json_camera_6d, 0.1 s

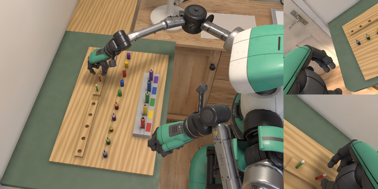R -188 -95 1376, -4 60 80, -99 -14 6, 14, tips 15 26 124, 15 67 125, 6 43 75, -10 40 66, -22 39 59. L 77 152 938, 1 59 80, 100 0 -1, 42, tips 15 -18 124, 23 -75 125, 6 -75 125, -10 -40 66, -21 -39 59. Base. Camera 1121, 0 -60 -80
{"right": {"position": [-0.188, -0.095, 1.376], "rotation": [-0.147, 0.790, -0.595, -0.988, -0.141, 0.057], "gripper": 0.014, "thumb": [0.015, 0.026, 0.124], "index": [0.015, 0.067, 0.125], "middle": [0.006, 0.043, 0.075], "ring": [-0.010, 0.040, 0.066], "little": [-0.022, 0.039, 0.059]}, "left": {"position": [0.077, 0.152, 0.938], "rotation": [0.006, -0.804, 0.594, 1.000, 0.001, -0.010], "gripper": 0.042, "thumb": [0.015, -0.018, 0.124], "index": [0.023, -0.075, 0.125], "middle": [0.006, -0.075, 0.125], "ring": [-0.010, -0.040, 0.066], "little": [-0.021, -0.039, 0.059]}, "base": [0.000, 0.000, 0.000]}

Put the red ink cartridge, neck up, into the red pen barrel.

{"right": {"position": [-0.188, -0.087, 1.387], "rotation": [-0.139, 0.796, -0.589, -0.989, -0.135, 0.051], "gripper": 0.008, "thumb": [0.015, 0.031, 0.124], "index": [0.015, 0.062, 0.125], "middle": [0.006, 0.043, 0.075], "ring": [-0.010, 0.039, 0.066], "little": [-0.021, 0.039, 0.059]}, "left": {"position": [0.077, 0.152, 0.938], "rotation": [0.006, -0.805, 0.594, 1.000, 0.001, -0.010], "gripper": 0.042, "thumb": [0.015, -0.017, 0.124], "index": [0.023, -0.075, 0.125], "middle": [0.006, -0.075, 0.125], "ring": [-0.010, -0.040, 0.066], "little": [-0.021, -0.040, 0.059]}, "base": [0.000, 0.000, 0.000]}
